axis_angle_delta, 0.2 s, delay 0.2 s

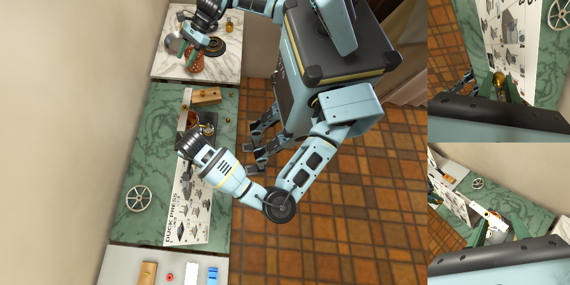R 499 -88 1203, 54 40 -74, 59 -81 -1, 50. L 479 304 1048, 0 0 -100, 85 -52 0, 26. Base. Camera 427 522 1801, -3 -37 -93, -100 8 0

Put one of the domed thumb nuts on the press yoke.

right position: 0.0 0.0 0.0
left position: 3.3 -9.3 1.1; rotation: 0.03 0.01 1.00 9.1; gripper: 2.1
base: 0.0 0.0 0.0
